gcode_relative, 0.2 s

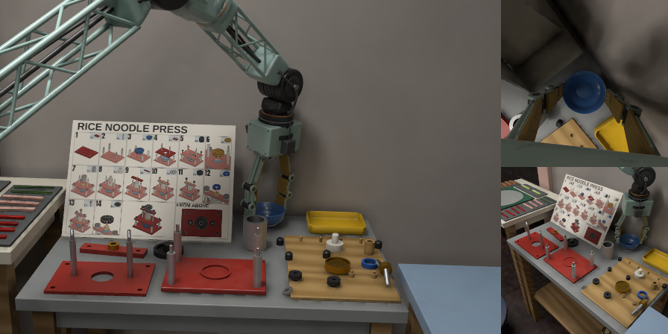R 889 440 811, -3 8 -100, 94 35 0, 105. Camera 194 -965 1406, 40 87 -30, 91 -41 3

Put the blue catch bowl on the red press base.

G91 G1 X-0.3 Y0.9 Z9.0 A0.0 B0.0 C0.0 S102.4
